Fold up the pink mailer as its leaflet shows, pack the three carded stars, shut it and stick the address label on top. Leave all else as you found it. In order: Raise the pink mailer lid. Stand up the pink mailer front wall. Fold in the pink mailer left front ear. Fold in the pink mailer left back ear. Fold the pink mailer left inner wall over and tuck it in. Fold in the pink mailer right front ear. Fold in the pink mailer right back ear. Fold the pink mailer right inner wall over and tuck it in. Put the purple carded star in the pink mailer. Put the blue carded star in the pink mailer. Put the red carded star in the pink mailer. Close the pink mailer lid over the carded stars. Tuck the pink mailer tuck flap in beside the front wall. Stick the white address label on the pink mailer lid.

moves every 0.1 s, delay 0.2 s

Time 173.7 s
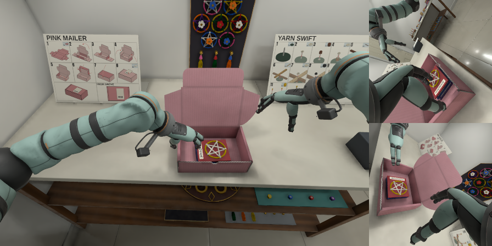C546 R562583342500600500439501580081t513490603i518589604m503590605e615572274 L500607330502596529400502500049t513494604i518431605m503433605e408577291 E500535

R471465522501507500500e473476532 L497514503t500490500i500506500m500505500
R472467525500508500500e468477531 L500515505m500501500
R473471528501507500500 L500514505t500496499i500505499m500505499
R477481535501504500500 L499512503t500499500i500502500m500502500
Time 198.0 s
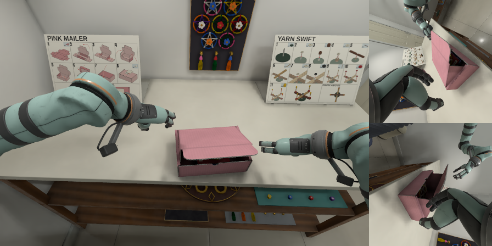C546 R565603329493583555400492499033t512517605i518562606m503562606e608605249 L484584331492590543405507468037t513486604i517436605m504435605e396563288 E500535

R509499532484493503500t500481499i500518499m500518499e499470544 L513495491498487488500t501489498i500507499m500503499
R508500532484493503500t500482498i500514499m500517499e492470544 L513495490498487488500t500499500i500501500m500501500
R507502535487494502500i500510498 L514495491498488488500t501489498i500507499m500505499
R504504539491496501500m500506500 L513495492498488488500t499504501i500499501m500501501
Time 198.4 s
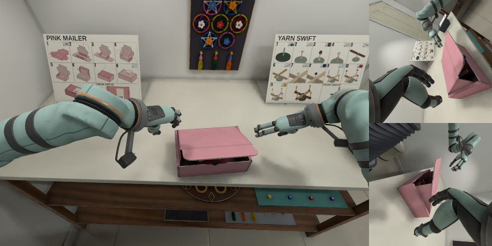C546 R569604343483593531402485490076t512496605i518584605m503584605e608592268 L490582327501592539416522450026t513479604i517441605m504438605e400567290 E500535

R498509544 L513495492498487488500
R491512545499500500500 L513495492498487488500
R477515536 L513495491498487488500
R463515523 L513495491498487488500t500501500i500499500
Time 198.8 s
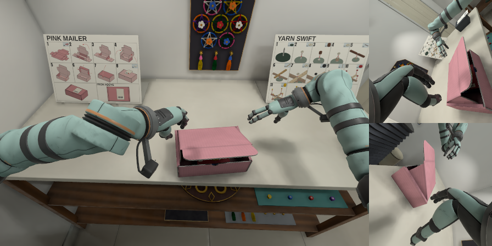C546 R569608362479595521403482487081t512489603i518589604m503590605e595580287 L496581324510592537433534434029t513481604i517440606m504439606e406572292 E500535

R455514508 L513495491498487488500
R450512497 L514495491498488488500
R449511492 L514496491498488488500
R451511491 L514497491498487488500
